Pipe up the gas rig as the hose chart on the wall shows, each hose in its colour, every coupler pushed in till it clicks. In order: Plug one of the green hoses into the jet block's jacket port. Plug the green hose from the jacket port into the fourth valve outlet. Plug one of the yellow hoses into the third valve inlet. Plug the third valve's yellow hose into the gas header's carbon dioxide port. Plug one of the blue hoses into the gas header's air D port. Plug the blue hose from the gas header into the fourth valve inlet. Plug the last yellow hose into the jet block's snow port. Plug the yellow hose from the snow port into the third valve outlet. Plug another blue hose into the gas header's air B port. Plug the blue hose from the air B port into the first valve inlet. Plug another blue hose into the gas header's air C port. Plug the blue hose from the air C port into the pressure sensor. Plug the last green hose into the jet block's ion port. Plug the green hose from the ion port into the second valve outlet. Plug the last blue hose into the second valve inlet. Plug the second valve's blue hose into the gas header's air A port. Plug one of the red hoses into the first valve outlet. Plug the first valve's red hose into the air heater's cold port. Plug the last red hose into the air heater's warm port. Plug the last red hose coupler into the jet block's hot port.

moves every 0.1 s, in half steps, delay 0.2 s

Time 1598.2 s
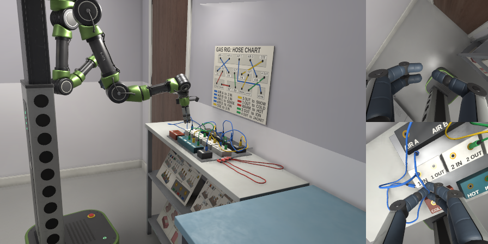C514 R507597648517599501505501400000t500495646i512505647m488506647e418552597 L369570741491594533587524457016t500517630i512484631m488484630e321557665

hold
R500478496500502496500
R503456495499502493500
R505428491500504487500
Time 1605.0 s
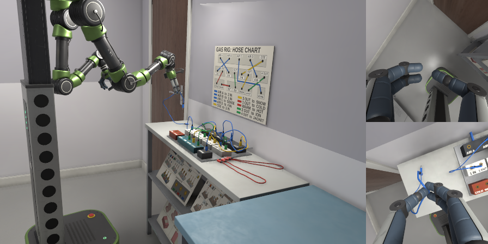C514 R489566704532594506518501402000t500495646i512505647m488506647e422543623 L369570741491594533587524457016t500517630i512484631m488484630e321557665

R473570460499496506500
R474570458499496506500
R475570456499496506500
R474568455499498506500
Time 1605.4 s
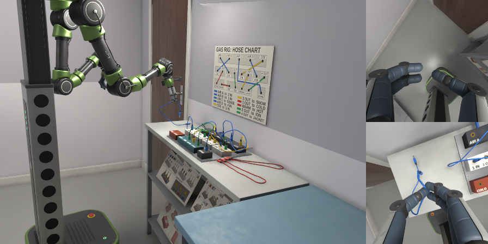C514 R485578698529595506520500402000t500495646i512505647m488506647e417548616 L369570741491594533587524457016t500517630i512484631m488484630e321557665

R474568453499498506500
R474566453499498506500
R475566452499498506500
R475566452499500506500
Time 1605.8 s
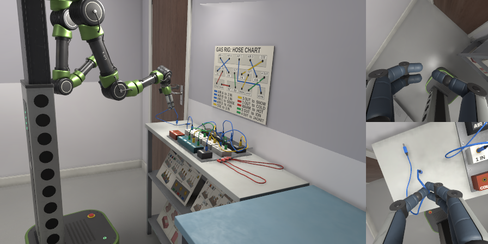C514 R481589691525597506522500402000t500495646i512505647m488506647e412552609 L369570741491594533587524457016t500517630i512484631m488484630e321557665

R476566450499500506500
R479566449499500506500
R479566449499500506500
R481566450499500506500
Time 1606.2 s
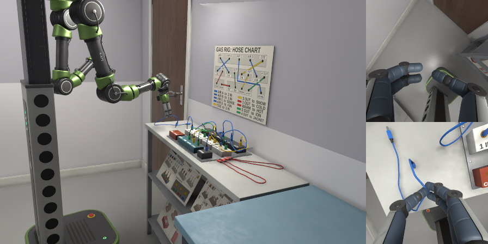C514 R476602682521598506522501403000t500495646i512505647m488506647e407555602 L369570741491594533587524457016t500517630i512484631m488484630e321557665

R484564452499500506500
R486556457497500505500
R490542466
R493526478499500502500
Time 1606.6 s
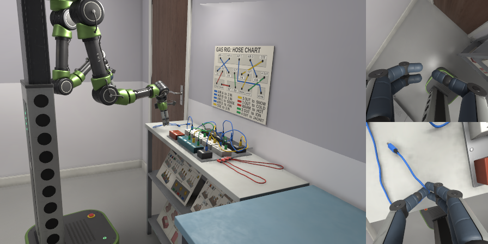C514 R474612674518598505522501403000t500495646i512505647m488506647e403556597 L369570741491594533587524457016t500517630i512484631m488484630e321557665

hold
R498504495
hold
hold
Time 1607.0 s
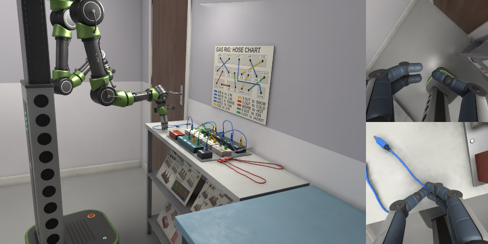C514 R473616672517598504522501403000t500495646i512505647m488506647e402556596 L369570741491594533587524457016t500517630i512484631m488484630e321557665

hold
R498504499
R498508499
R498510499
R500508500
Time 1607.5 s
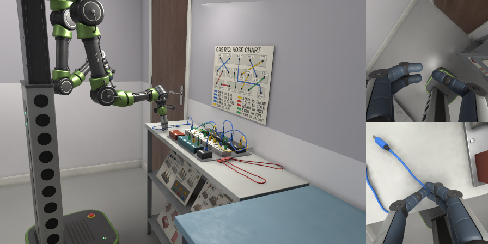C514 R473616671517598504522500403000t500495646i512505647m488506647e402556596 L369570741491594533587524457016t500517630i512484631m488484630e321557665

hold
hold
hold
Ri500494497
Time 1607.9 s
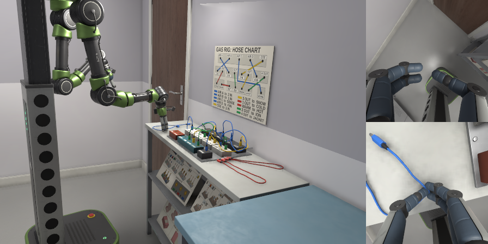C514 R473617671517598504522500403000t500495646i512505647m488506647e402556596 L369570741491594533587524457016t500517630i512484631m488484630e321557665

Rt500501498i500500498m500500499
Rt500490499i500510499m500509499
Rt500482500i500517500m500516500
Rt500482500i500518500m500517500
Ri500515500m500514500
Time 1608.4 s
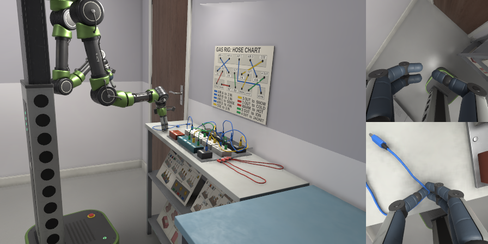C514 R473618672517598504522500403001t500491645i512508646m488510646e402556596 L369570741491594533587524457016t500517630i512484631m488484630e321557665

Ri500506500m500507500
Rt500499500m500502500
Ri500499500m500499500
hold
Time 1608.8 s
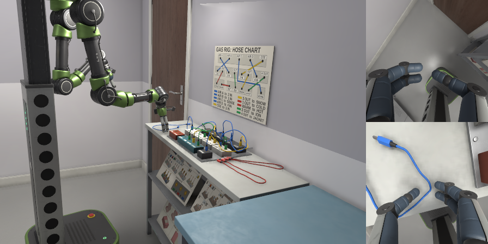C514 R473618672517598504522500403031t500476645i512524647m488525646e402556596 L369570741491594533587524457016t500517630i512484631m488484630e321557665

hold
hold
Rm500499500
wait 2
R498492499
R498482499
R500466500
R500450504
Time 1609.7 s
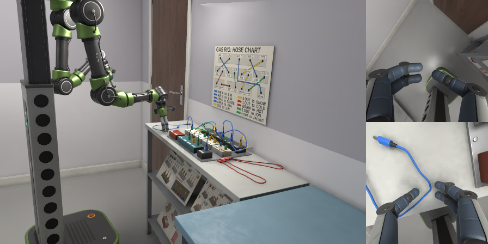C514 R473617672517598504522500403030t500476645i512524647m488523646e402556596 L369570741491594533587524457016t500517630i512484631m488484630e321557665

R504432513
R509418522
R513412531
R515412537
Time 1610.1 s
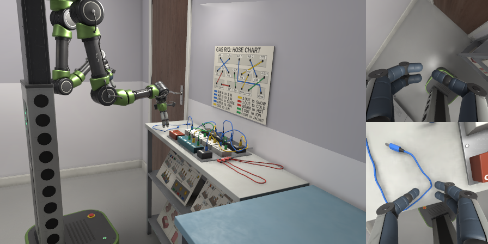C514 R474609673517598504522501403030t500476645i512524647m488523646e402556596 L369570741491594533587524457016t500517630i512484631m488484630e321557665

R514426534
R511444528
R505466516
hold
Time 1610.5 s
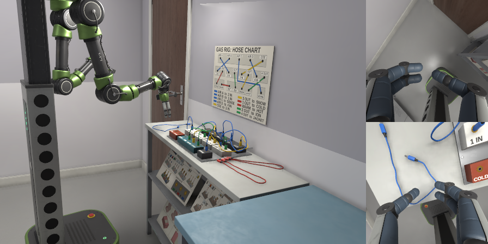C514 R476596679517598504522500403030t500476645i512523647m488523646e407555601 L369570741491594533587524457016t500517630i512484631m488484630e321557665

hold
hold
hold
Rt500497501i500502501m500503501
Rt500485504i500514504m500515504
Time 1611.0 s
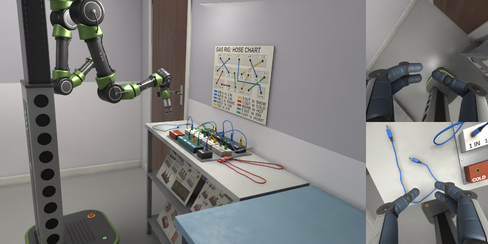C514 R477593680517598504522500403030t500476645i512523647m488523646e409554603 L369570741491594533587524457016t500517630i512484631m488484630e321557665

Rt500469504i500529503m500532504
Rt500460501i500542500m500544500
Rt500464497i500538496
Rt500476496i500525496m500523496
Rt500488497
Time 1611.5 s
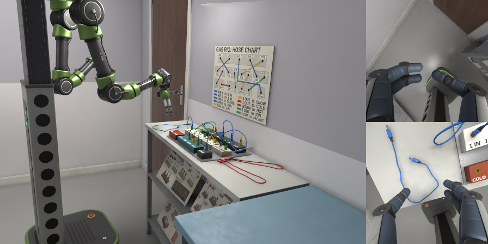C514 R477593680517598504522500403083t500449650i512549651m488551651e409554603 L369570741491594533587524457016t500517630i512484631m488484630e321557665

hold
Rm500502499
R498490499498496495500t500508500i500492500m500493500
R497474501496490487500t500512500i500488500m500489500
R495462504493480474500m500489499
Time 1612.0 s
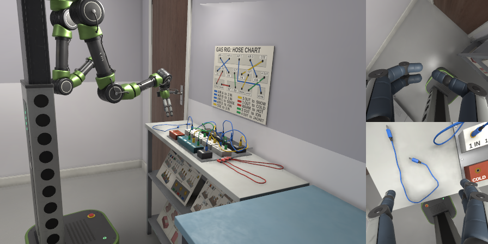C514 R477593680517598504522500403126t500425646i512574647m488573647e409554603 L369570741491594533587524457016t500517630i512484631m488484630e321557665

R495462506490470463500t500510499i500490499m500490499
R492470507489462456500t500510499i500489499m500490499
R492478507486460452500t500510500i500489500m500488500
R492484507484458452500t500511500i500488500m500488500
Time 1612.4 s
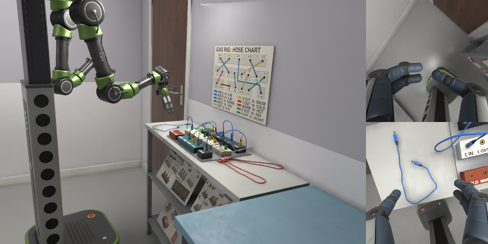C514 R477588681531595503533492406102t500440646i512559647m488559647e406555603 L369570741491594533587524457016t500517630i512484631m488484630e321557665

R492490507483458451500t500512498i500487496m500487497
R492494507482456452500t500511495i500488493m500488492
R492496507482454452500t500512489i500487486m500487486
R494496508481454454500t500513485i500488487m500488487
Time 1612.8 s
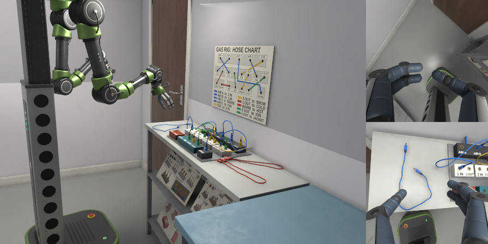C514 R476585682555584505550473418073t500453645i512543645m488544645e401556600 L369570741491594533587524457016t500517630i512484631m488484630e321557665

R495500506480454456500t500512488i500489491m500489491
R495500506477454457500t500511493i500490496m500490496
R495502504477454457500t500510498i500489499m500490499
R497502505476452459500t500512500i500489500m500489500
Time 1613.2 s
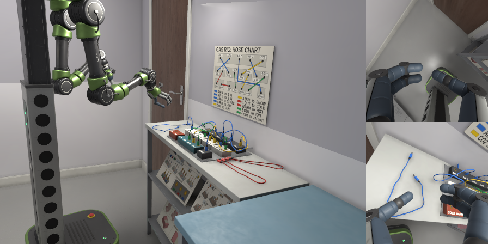C514 R476584684570570512558453434045t500467631i512530631m488530632e398557597 L369570741491594533587524457016t500517630i512484631m488484630e321557665

R497504505475452460500t500503499i500498499m500498499
R497504505475452460500t500510495i500493497m500492497
R500504504475452460500t500503500i500499500m500499500
R501506503473452461500t500510496i500492498m500493498
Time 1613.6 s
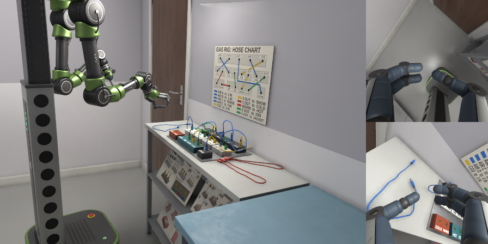C514 R476585686581553526559429461024t500479629i512519630m488520630e394557592 L369570741491594533587524457016t500517630i512484631m488484630e321557665

R503506504472452463500t500500503i500499502m500499502
R504508505471452465500t500504498i500496499m500496499
R506510505470452467500t500497503i500502502m500501502
R509510505468452466500i500501501m500501501
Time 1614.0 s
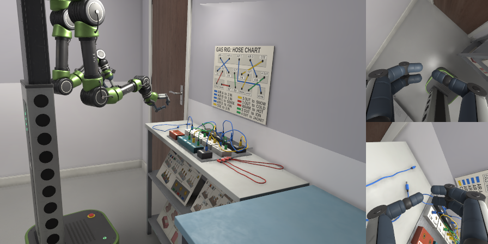C514 R476585687582540542549413489012t500485627i512515630m488515630e392558589 L369570741491594533587524457016t500517630i512484631m488484630e321557665

R509510505467452468500
R512510504467450468500
R512512504466450469500
R515514505466450469500
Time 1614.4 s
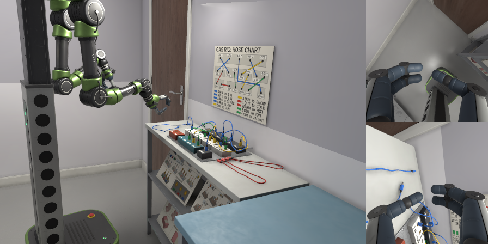C514 R477587688576534555533406513015t500483629i512515631m488516631e392558589 L369570741491594533587524457016t500517630i512484631m488484630e321557665

R518514505465452471500
R520516506464452473500
R521518504463452472500
R522520505462450474500
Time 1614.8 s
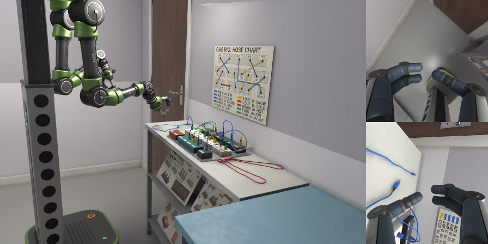C514 R479589690564534569510408537015t500483630i512515631m488516631e393557589 L369570741491594533587524457016t500517630i512484631m488484630e321557665

R526522506462450474500
R529522508461452476500
R530526507461452476500
R530528507460452477500
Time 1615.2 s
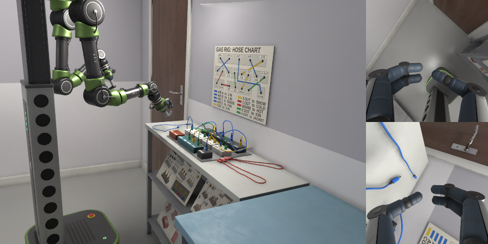C514 R483592691549541577483418555015t500483630i512515631m488516631e396557593 L369570741491594533587524457016t500517630i512484631m488484630e321557665

R530532507460452477500
R530534507459452479500
R529536508459452479500
R528544507456452480500
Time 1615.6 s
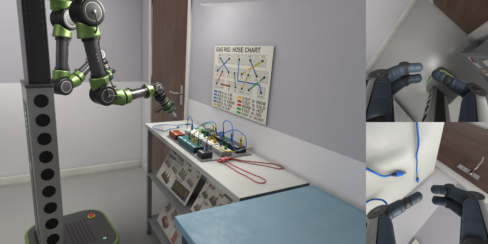C514 R488598692534553578457435563015t500483630i512515631m488516631e402556598 L369570741491594533587524457016t500517630i512484631m488484630e321557665

R525554508456452480500
R521560506460458482500
R513558505467464485500
R508546502477476488500
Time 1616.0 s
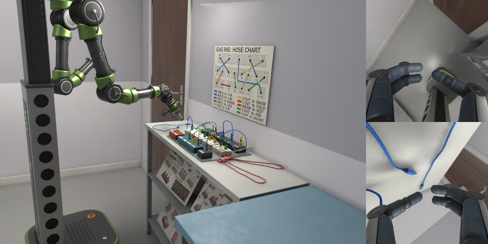C514 R493607694518570569430459559015t500483630i512515631m488516631e410553606 L369570741491594533587524457016t500517630i512484631m488484630e321557665

R503528499488486494500
hold
hold
hold
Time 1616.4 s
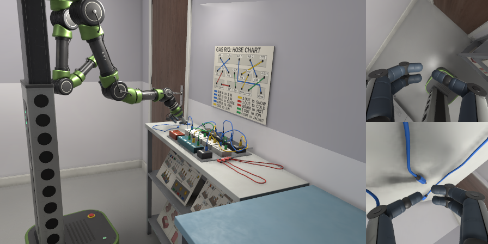C514 R494614695513577562420471553015t500483630i512515631m488516631e413552609 L369570741491594533587524457016t500517630i512484631m488484630e321557665

hold
R498508499
R496518498
R496526498500498500500
R496526495
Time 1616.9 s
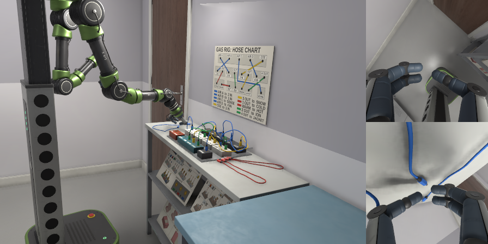C514 R494615694513577562420471553015t500483630i512515631m488516631e413552609 L369570741491594533587524457016t500517630i512484631m488484630e321557665

R497522496
R497518496
hold
hold
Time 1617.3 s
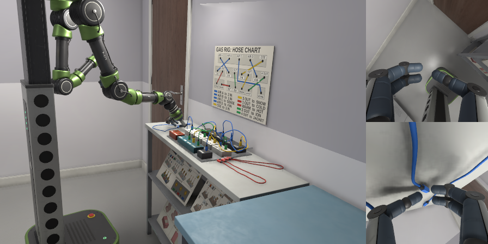C514 R494619694513577562420471553015t500483630i512515631m488516631e413551609 L369570741491594533587524457016t500517630i512484631m488484630e321557665

hold
R501502498501500503500t500504500i500496500m500496500
R501504498502500505500t500505500i500495500m500495500
R503506499501500507500t500505500i500495500m500495500
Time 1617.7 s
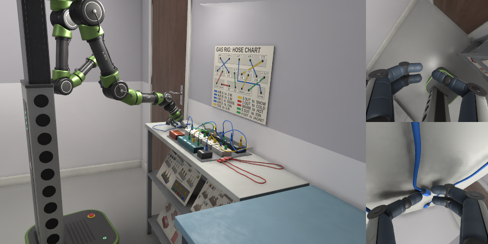C514 R494620694513577562420471552015t500483629i512515631m488516631e413551609 L369570741491594533587524457016t500517630i512484631m488484630e321557665

R501506498501500507500t500505500i500495500m500495500
Rt500499501i500500499m500495500
R499506497500500504500t500498500m500495500
Ri500500499m500495500
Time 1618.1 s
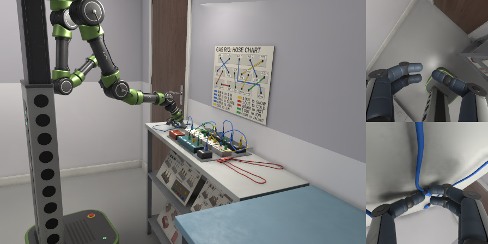C514 R494621694510577563421468552006t500488630i512512631m488511631e415551610 L369570741491594533587524457016t500517630i512484631m488484630e321557665

Rt500501500i500499500m500501500
Rt500502500i500497499m500501500
hold
Ri500497499
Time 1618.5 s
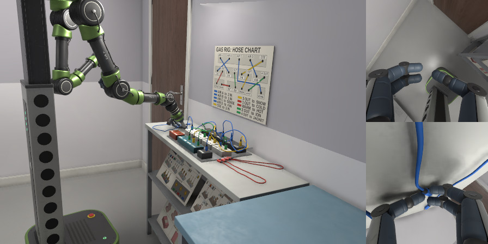C514 R495621694509577563421467552004t500489628i512513631m488507630e416550610 L369570741491594533587524457016t500517630i512484631m488484630e321557665

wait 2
Rt500503499i500495498m500499500
Rt500507496i500492496m500496498
Rt500509494i500490495m500494497
hold
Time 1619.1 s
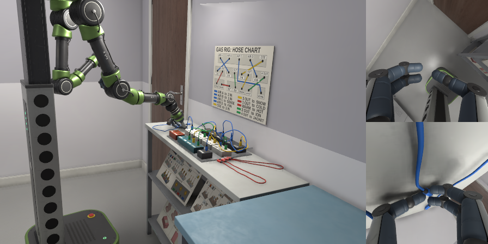C514 R495621694509577563421467552003t500489629i512513631m488507630e416550610 L369570741491594533587524457016t500517630i512484631m488484630e321557665

Rt500507496i500489495m500496498
R496502498t500506498
R496496498
R496486498
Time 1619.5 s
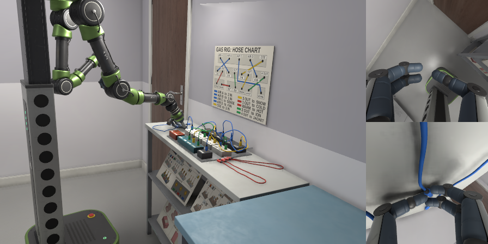C514 R495621694509577563421467552000t500492626i512513630m488502627e416550610 L369570741491594533587524457016t500517630i512484631m488484630e321557665

R496478498i500488494m500498499
R498470499t500503499i500490495m500500501
R498470499t500500501i500492496m500502502
R498474499m500502501
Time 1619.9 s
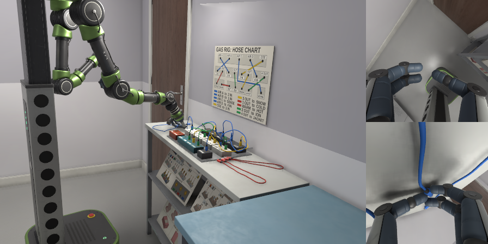C514 R494619694509578562421467552000t500493627i512513631m488502627e415551610 L369570741491594533587524457016t500517630i512484631m488484630e321557665

hold
R499492497t500503499
hold
hold
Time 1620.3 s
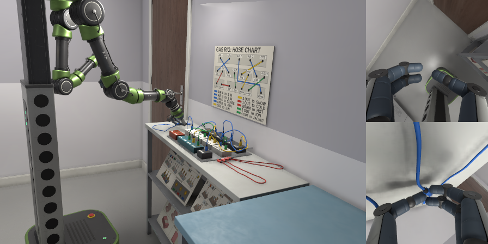C514 R494616694509578562421467552001t500490629i512513631m488504629e414551609 L369570741491594533587524457016t500517630i512484631m488484630e321557665

hold
R496474498502500501500
R492450494504502502500
R486418488510508503500
R477402479512514506500
